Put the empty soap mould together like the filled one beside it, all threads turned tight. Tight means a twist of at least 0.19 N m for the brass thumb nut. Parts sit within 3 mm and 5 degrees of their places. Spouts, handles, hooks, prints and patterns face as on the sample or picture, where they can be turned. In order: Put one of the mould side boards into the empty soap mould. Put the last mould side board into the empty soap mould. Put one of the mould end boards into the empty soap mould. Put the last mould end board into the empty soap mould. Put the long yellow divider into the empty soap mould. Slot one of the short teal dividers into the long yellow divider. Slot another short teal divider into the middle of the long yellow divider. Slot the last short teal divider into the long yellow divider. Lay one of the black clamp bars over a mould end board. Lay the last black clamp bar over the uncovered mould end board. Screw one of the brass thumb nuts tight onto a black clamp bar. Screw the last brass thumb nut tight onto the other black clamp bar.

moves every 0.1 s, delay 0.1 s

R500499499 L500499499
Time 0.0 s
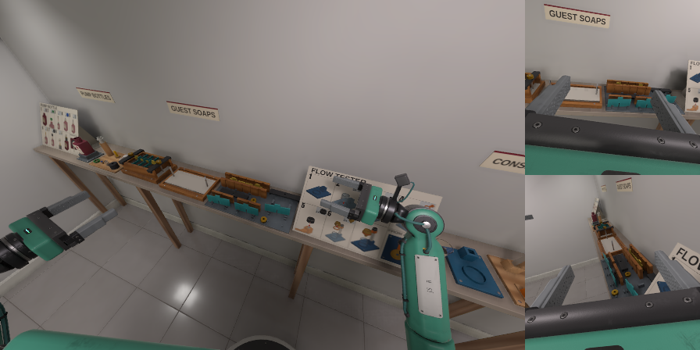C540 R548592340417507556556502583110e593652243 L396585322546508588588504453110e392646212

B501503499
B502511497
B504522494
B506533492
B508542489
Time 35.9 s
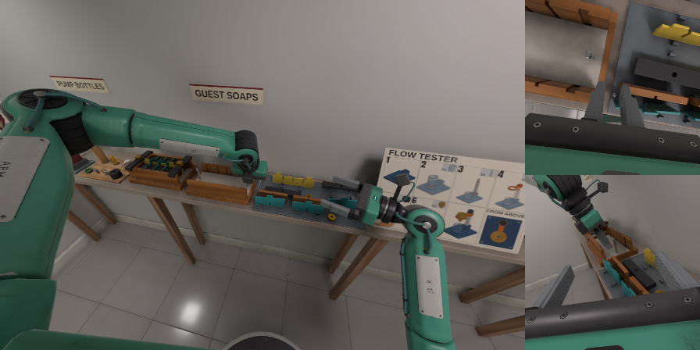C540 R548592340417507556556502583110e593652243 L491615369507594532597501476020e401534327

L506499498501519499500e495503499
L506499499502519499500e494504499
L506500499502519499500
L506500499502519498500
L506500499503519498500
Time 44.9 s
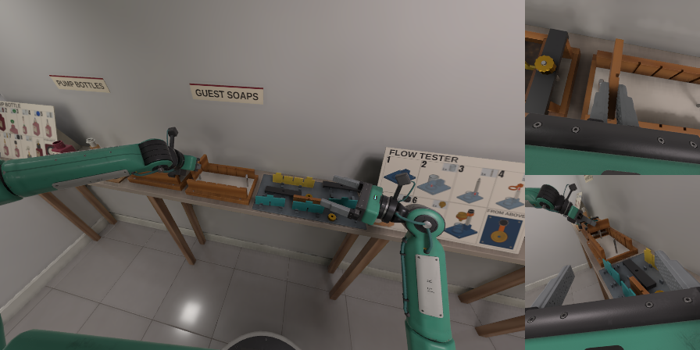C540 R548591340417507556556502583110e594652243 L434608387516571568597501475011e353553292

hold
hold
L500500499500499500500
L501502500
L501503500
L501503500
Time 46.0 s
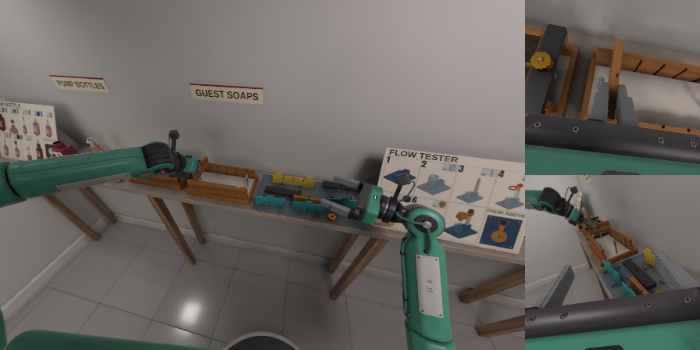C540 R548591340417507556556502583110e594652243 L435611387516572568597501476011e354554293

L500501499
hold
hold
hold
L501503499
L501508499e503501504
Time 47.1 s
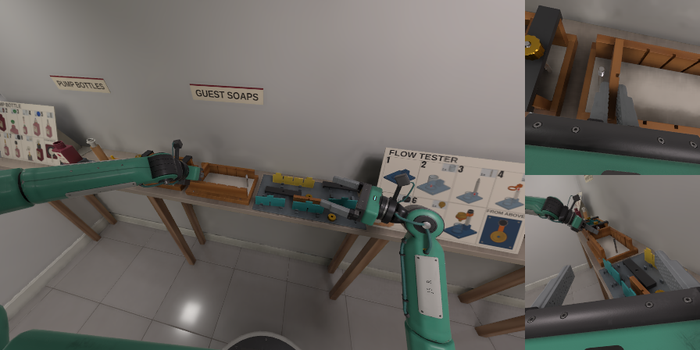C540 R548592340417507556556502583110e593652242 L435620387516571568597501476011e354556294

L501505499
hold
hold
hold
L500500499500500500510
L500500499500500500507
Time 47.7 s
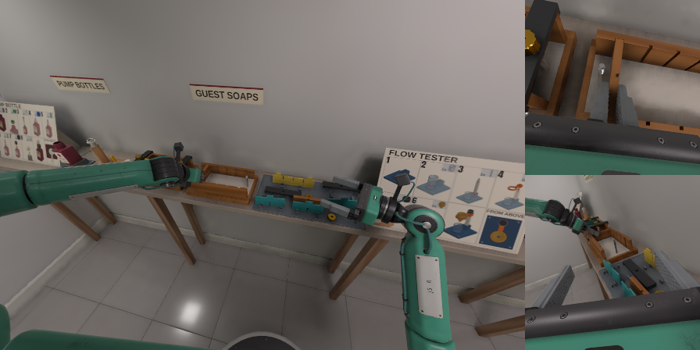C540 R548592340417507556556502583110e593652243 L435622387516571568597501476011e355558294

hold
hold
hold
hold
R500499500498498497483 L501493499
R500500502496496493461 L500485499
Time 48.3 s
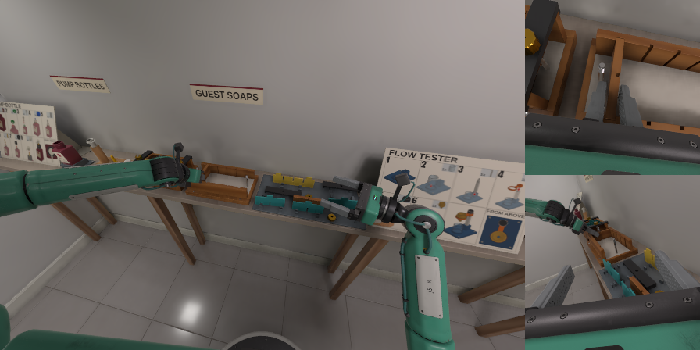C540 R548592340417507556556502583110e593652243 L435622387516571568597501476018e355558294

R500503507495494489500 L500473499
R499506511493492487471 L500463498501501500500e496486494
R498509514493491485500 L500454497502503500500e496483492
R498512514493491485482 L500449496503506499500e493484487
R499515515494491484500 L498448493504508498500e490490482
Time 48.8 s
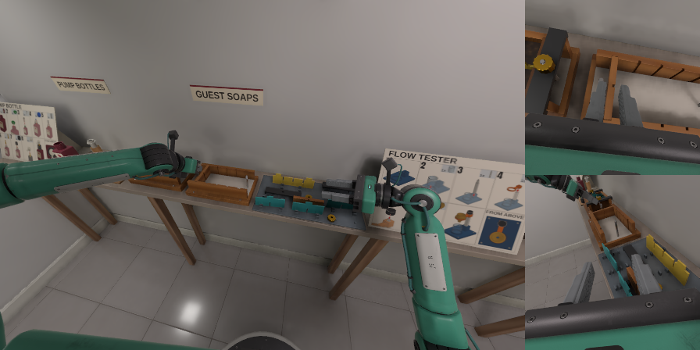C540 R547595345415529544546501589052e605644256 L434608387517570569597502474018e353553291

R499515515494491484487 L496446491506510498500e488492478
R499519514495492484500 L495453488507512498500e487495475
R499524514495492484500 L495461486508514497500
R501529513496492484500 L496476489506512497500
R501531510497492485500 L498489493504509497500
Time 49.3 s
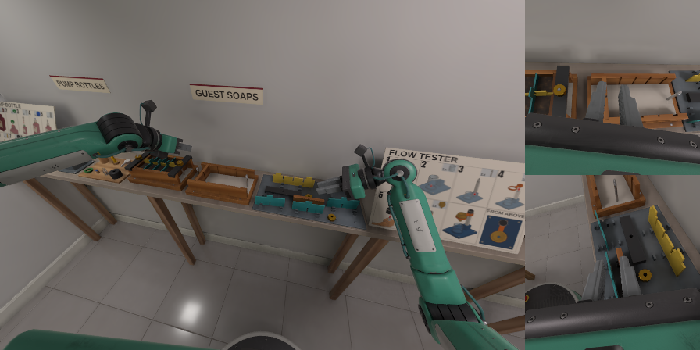C540 R546604353422557526531500595020e611632272 L432582382534562571590501456018e346549278

R501527506498494490500 L500496497
R501518502499497494500
R501509499 L501499499501500500500
R501502499
hold
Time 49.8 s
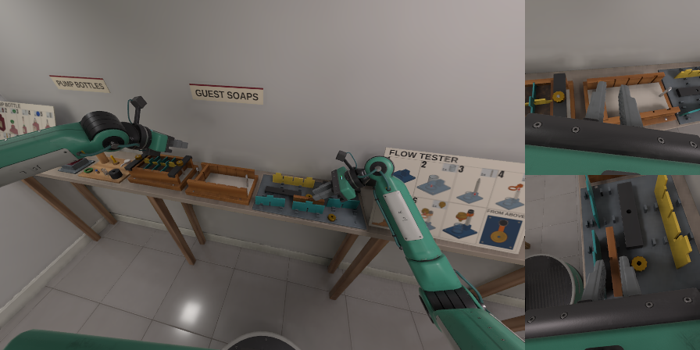C540 R546616357431570517522499597020e613629275 L432579381541558570586501449018e344550274

hold
hold
hold
R501498498 L502499498
hold
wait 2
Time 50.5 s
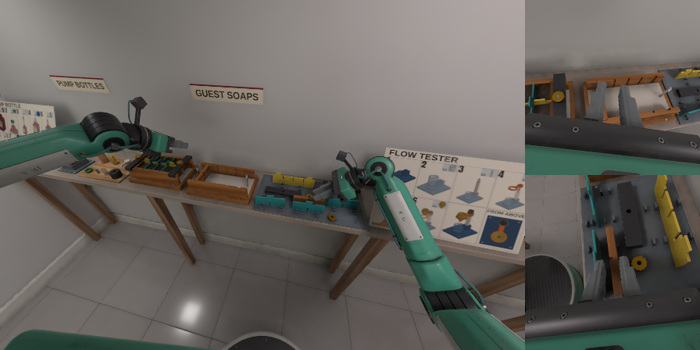C540 R546616356431570517523499597020e613629275 L432579381541558571586501449018e344550274

R501503499
R502508500500500499500
R502512500e496505496
R501514499500500500500
R500510499
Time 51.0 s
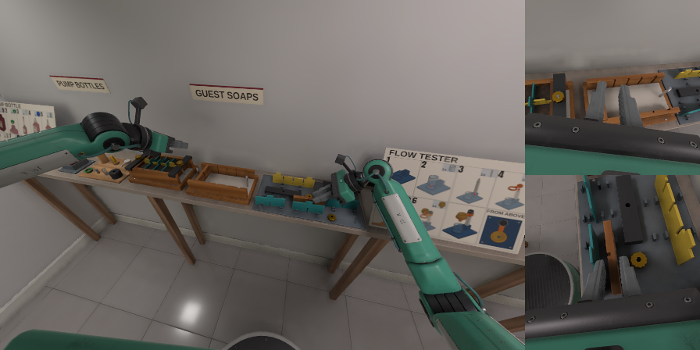C540 R547620357431571517523499597020e612630274 L432579381541558571586501449018e344550274

R500505499
R500502499
hold
hold
R501498499500500500480
hold
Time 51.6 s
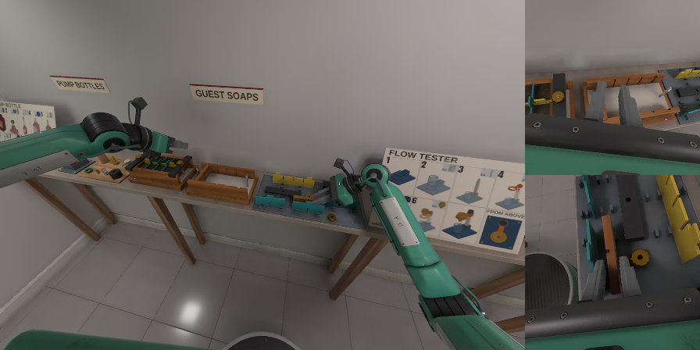C540 R546623357431570517523499597020e612631272 L432580381541558570586501449018e344550274

hold
hold
hold
hold
hold
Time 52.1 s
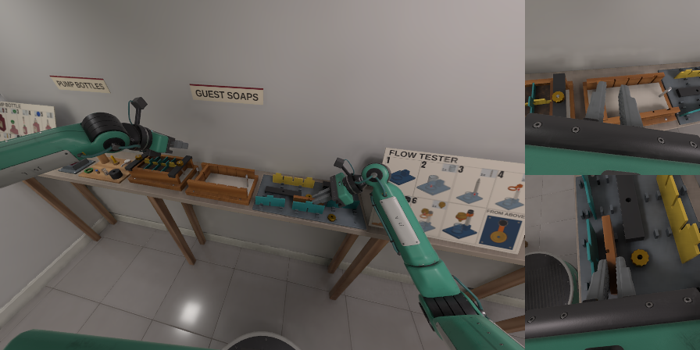C540 R547623357431571517523499597011e612631272 L432580381541558571586501449018e344550274

hold
R500496499
R500491499
R501484499
R501480499
R501482499
R501488499
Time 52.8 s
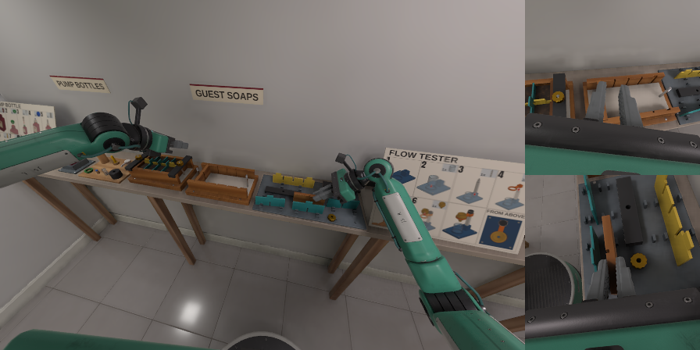C540 R547617357431571517523499597011e613629275 L432580381541558571586501449018e344550274

R501493499
hold
hold
hold
R499493500500502500500
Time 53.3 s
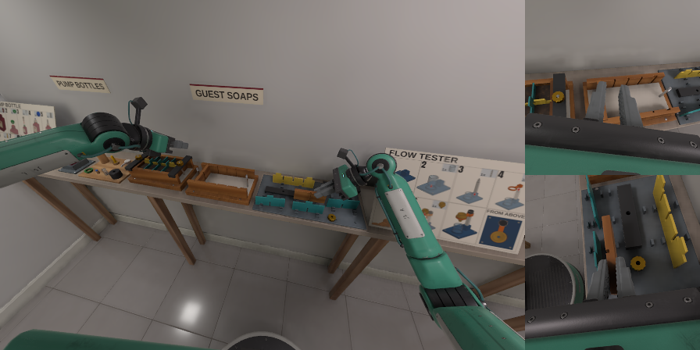C540 R547614357431571517523499597011e613628276 L432580380541558571586501449018e344550274

R497486501500506500500
R491479503500510500500e493498509
R485474504500514500500e488498513
R478473507500517500500
R474476508500518500500
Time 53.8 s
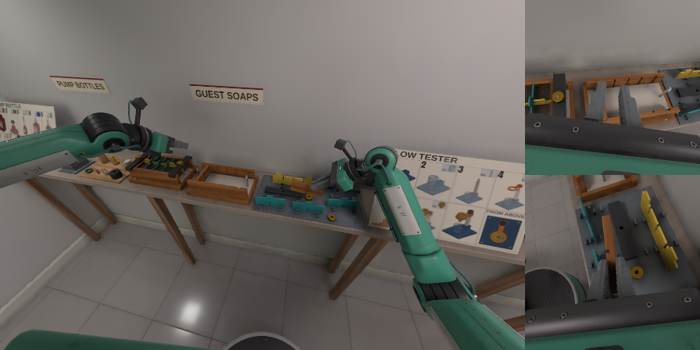C540 R542605359435571528539499592011e610627280 L432580381541558571586501449018e344550274

R470479508501518501500
R469481508501519501500
R468484509500519500500e470497522
R467487509500519500500e467497522
R466490509500519500500e466496521
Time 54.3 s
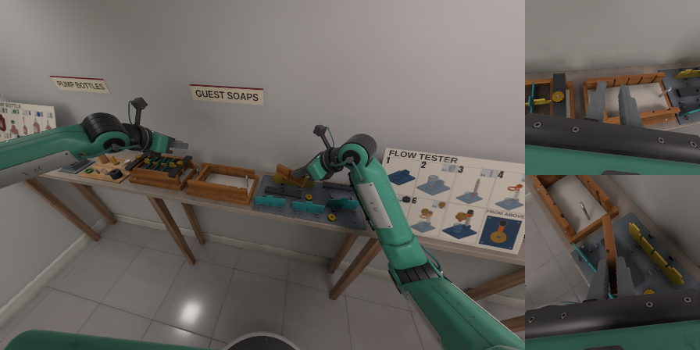C540 R525595364448571548568500573011e599625291 L432580380541558571586501449018e344550274

R466491509500519500500e474489522
R467493509500518501500e483481523 L501498499
R467495509500518501500e488475524
R467498508500519500500e486472525
R467499508500519500500e483470525
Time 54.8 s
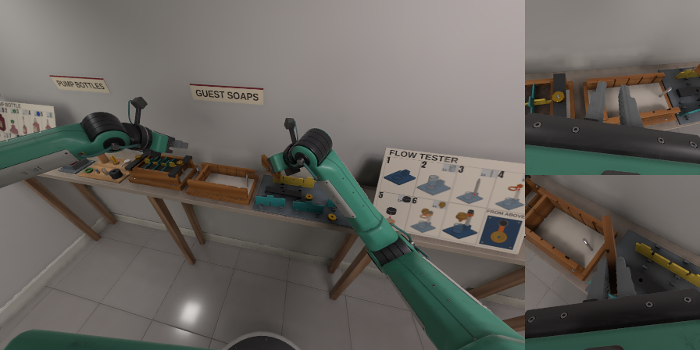C540 R507592370468571563589500546011e587617303 L432579381541558571586501449018e344550274

R468501508500518501500e480470523
R469503507500518501500e476471521
R470505507500519500500e473470520
R470507507500519500500e470468519
R473509506500518501500e470471515
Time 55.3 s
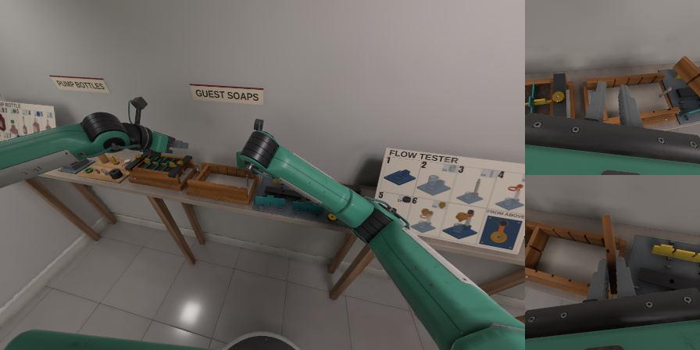C540 R489594374491571570599500512011e575601315 L432580380541558571586501449018e344550274

R476512504500518501500e469474512
R481515503501518500500e471480508
R486517502501516500500e475485505
R493517501500510501500e485490503
R498514500500505501500e495496501
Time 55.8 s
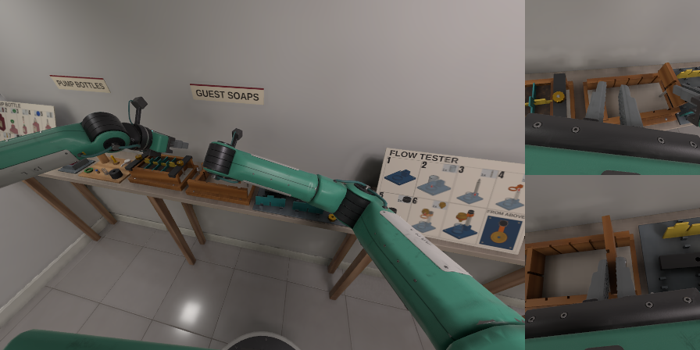C540 R478602377513571570598501481011e560588321 L432580380541558571586501449018e345550274

R502507499
R501501498
hold
hold
R501502499499500500500e499497501
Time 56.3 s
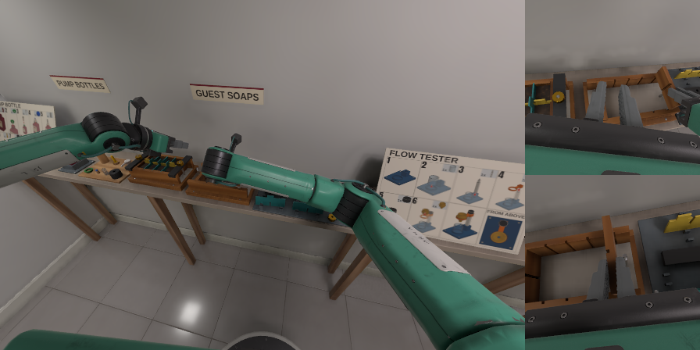C540 R478605377514571569598501478011e559587321 L432580380541558571586501449018e345550274

R502505500e502496501
R503504500e502494502
R502502499e502493502
R501501499e501492502
R500500500e501491502
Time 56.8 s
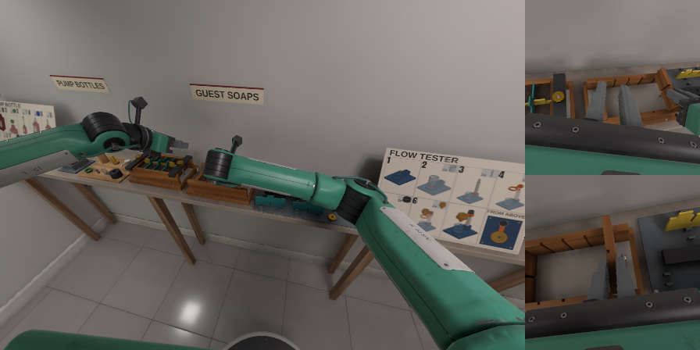C540 R478608377515571568598501478011e560585322 L432580380541558570586501449018e345550274

R501501499e501492502
R501501499e500492502
Re499496501
R501499499
hold
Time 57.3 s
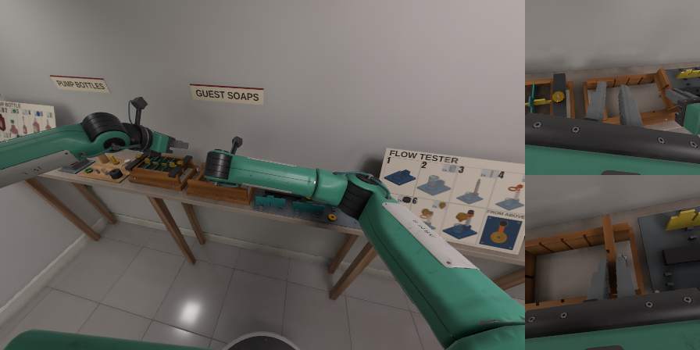C540 R478609377514572568598501478011e561581323 L432580380541558570586501449018e345550274

hold
R501503498e499497501
R501508498e500496501
R501512499e500491502
R501515499e500490502
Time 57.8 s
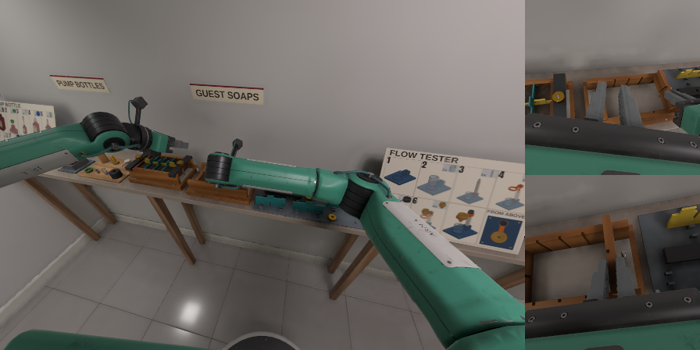C540 R478611377515571569598501478011e562580323 L432579380541558571586501449018e345550274

R501515499500501500500e499489502
R501514499e498488502
R501509499e497489502
R501504499e499493501
Re500498500
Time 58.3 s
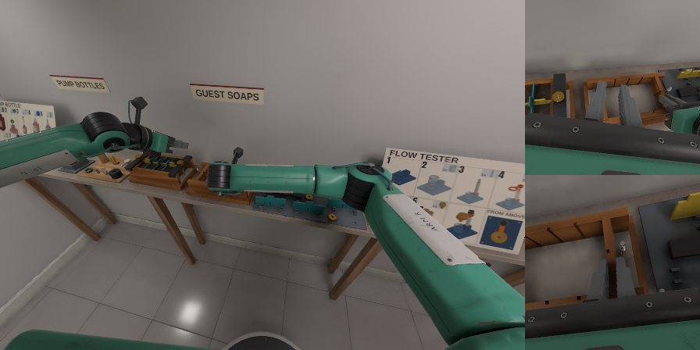C540 R478618377515571568597501477011e562574324 L432579380541558570586501449018e345550274

hold
hold
hold
R501499498501500500510
R501499498501500500507
R501499499500500500500
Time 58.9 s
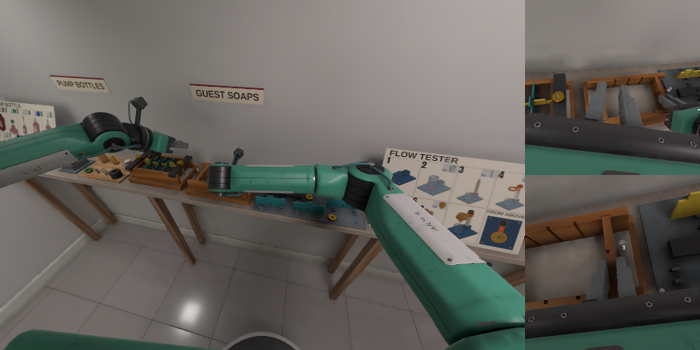C540 R478619377515571569597501478012e562573324 L432580380541558570586501449018e345550274

hold
hold
hold
R501492499
R501484499 L502499499500501500500
R503474499501499500500 L507498498500504500500
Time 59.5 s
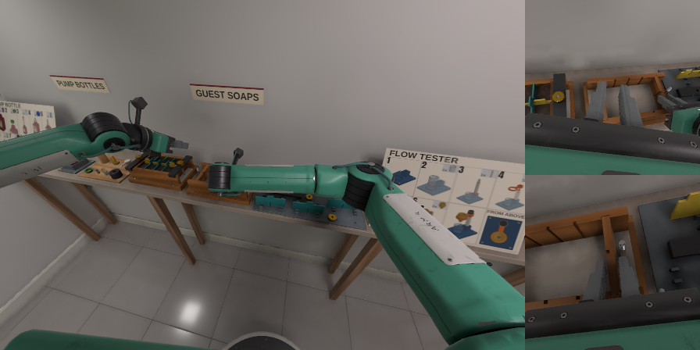C540 R478618377515571569597501478018e562573324 L432580380541558570586501449018e345550274

R507466498501497500500 L514498498500508501500
R516462498502495500500 L527499500499512501500
R525462497502493499500 L539501501499516501497
R535465497503492499500 L549504502499518501500e518493533
R542467496503491500500 L554505503500518501500e522493537
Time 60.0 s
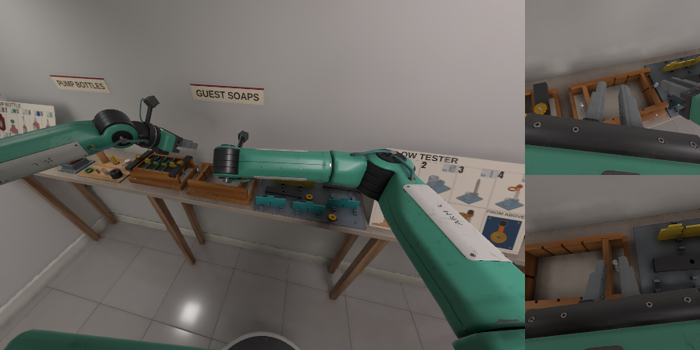C540 R484601377510569571599501485018e571564325 L443580381552559562576501435018e348549281

R547472496503491500500 L556506503500517501500e525496539
R549475495503491500500 L555508502499517500500e528502540
R550478495502491500500 L554509502499517500500e530504539
R550481495502490500500 L553510503500516501500
R552482495503490500500e561496468 L554511503500516501500
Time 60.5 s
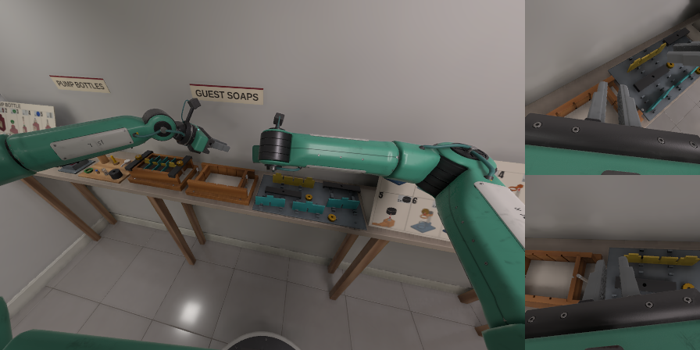C540 R508586374498565576600501502018e600557317 L471585382568561541551500414015e361547300

R552484494503490500500e557495464 L554511502500515501500
R552487494503490500500e556499459 L552513502500515501500
R552488494503490501500e553504455 L551515502500516501497
R549490494503490501500e548504453 L551516502500516501500
R543493495503490501500e539505456 L550518502500515501500
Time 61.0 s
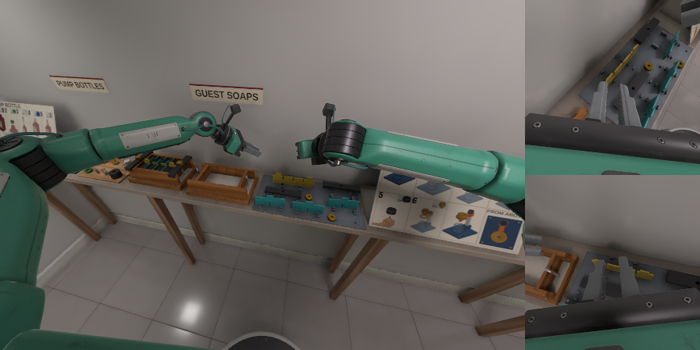C540 R535579372483561578598500521018e631556296 L499592384576562519524500403012e381553319

R531496496503491501500e528506465 L548521502500515501500
R518498498502493501500e516504478 L546523502500516501500
R507499499e506501491 L543527502500516500500
L538530502501515500500
R499499499 L528530500501513501500
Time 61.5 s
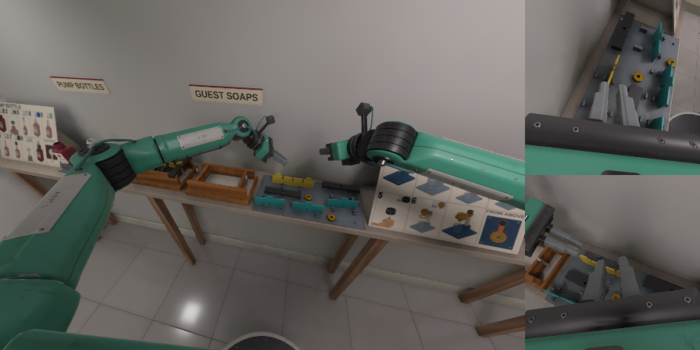C540 R550577370472557577594501534018e644557280 L525604385577563495494500400012e407565332

R499499498501500500500 L519528499501511501500
L510522499501507500500
L504515499500504500500
L500507498500502500500
hold
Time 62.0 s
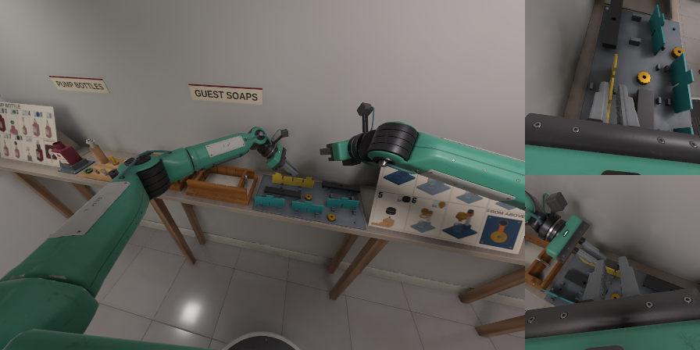C540 R550577370472557577594501534018e644557280 L535618385575564482476500403012e422574334

hold
hold
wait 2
R497499500 L497499500
hold
hold
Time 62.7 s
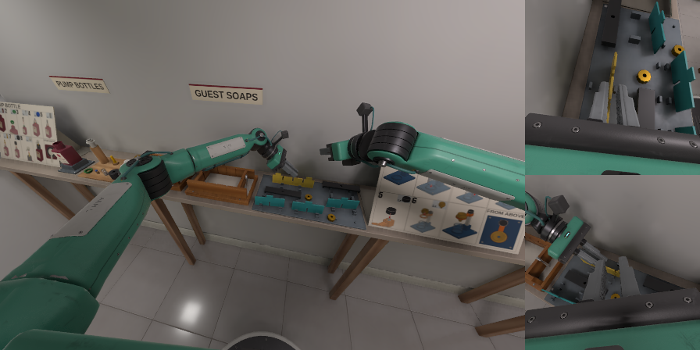C540 R549577370472557577594501534018e644558280 L534618385575564482476500403012e422575334

hold
L499502499
L499507499500500501500
L499512499
L499514499
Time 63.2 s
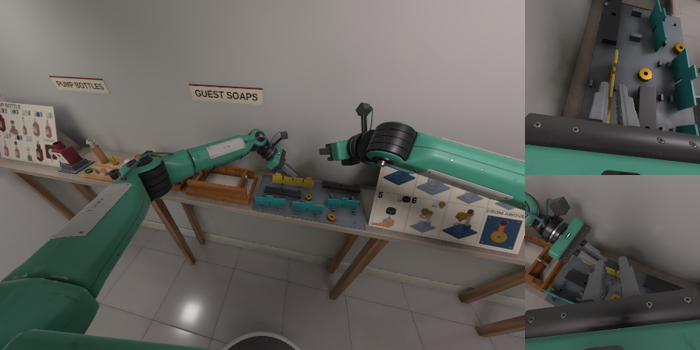C540 R549577370472557577594500534018e644558280 L534620385574564482476500403012e423576334

L499511499
L499505499
hold
hold
L499499499501500500488
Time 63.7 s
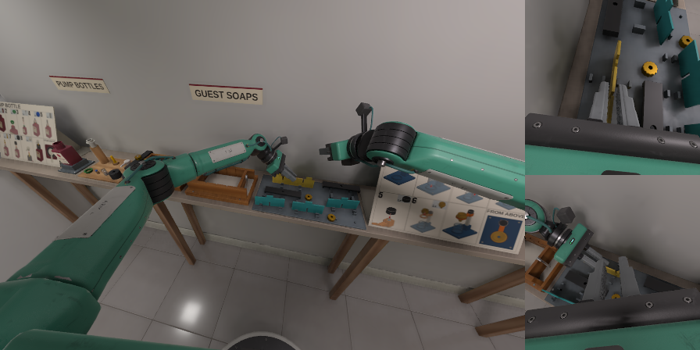C540 R549577370472557577594501534018e644558280 L534625385574565482476500403012e423578333

hold
hold
hold
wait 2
L499495499
L499490499
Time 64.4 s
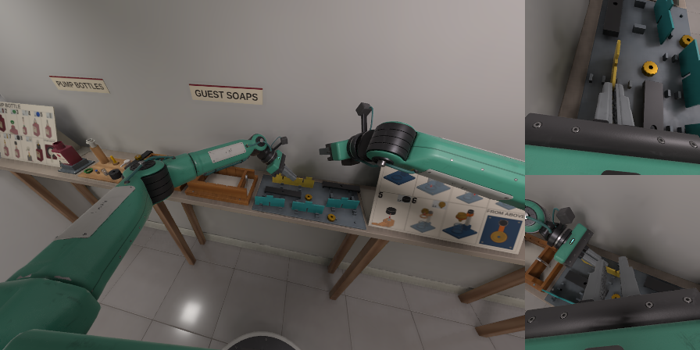C540 R549577370472557577594501534018e644558280 L534625385574565482476501403003e423578333

L499483499
L499480498
L499482499
L499487499
hold
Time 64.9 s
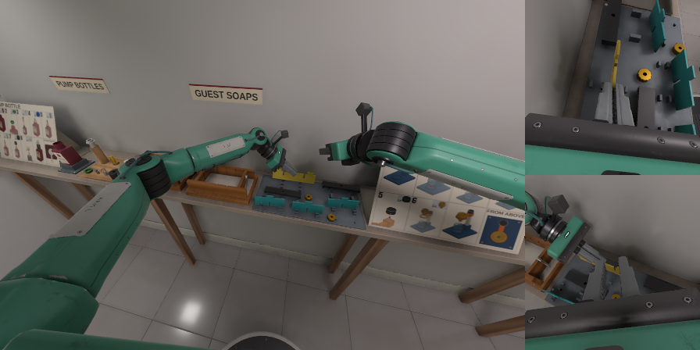C540 R549577370472557577594500534018e644558280 L534617385574565482476501403003e422574334

L499497499
hold
L499499499
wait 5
L497494499
L494488498
